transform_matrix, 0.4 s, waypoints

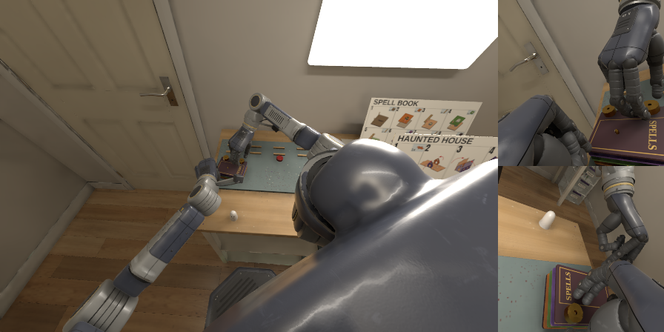R 467 -340 74, 2 6 -100, -14 99 6, 37, tips 15 21 124, 23 73 126, 6 73 125, -10 40 66, -21 39 59. L 475 -218 82, 29 -34 -89, -87 31 -40, 0, tips 21 -44 80, 18 -46 124, 6 -43 74, -10 -40 66, -22 -39 60. Base. Head -41 52. Camera 90 -52 627, 46 -41 -79, -66 -75 0
right matrix: -0.990 -0.142 0.023 0.467 -0.140 0.988 0.064 -0.340 -0.032 0.060 -0.998 0.074; gripper: 0.037; thumb: 0.015 0.021 0.124; index: 0.023 0.073 0.126; middle: 0.006 0.073 0.125; ring: -0.010 0.040 0.066; little: -0.021 0.039 0.059
left matrix: -0.409 -0.866 0.289 0.475 -0.888 0.306 -0.342 -0.218 0.208 -0.396 -0.894 0.082; gripper: 0.000; thumb: 0.021 -0.044 0.080; index: 0.018 -0.046 0.124; middle: 0.006 -0.043 0.074; ring: -0.010 -0.040 0.066; little: -0.022 -0.039 0.060
base: 0.000 0.000 0.000
head: -0.720 0.902

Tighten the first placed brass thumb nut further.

right matrix: -0.990 -0.142 0.022 0.466 -0.141 0.988 0.064 -0.340 -0.031 0.061 -0.998 0.072; gripper: 0.031; thumb: 0.015 0.027 0.124; index: 0.023 0.066 0.126; middle: 0.007 0.067 0.125
left index: 0.017 -0.048 0.125; little: -0.022 -0.039 0.061
head: -0.719 0.902
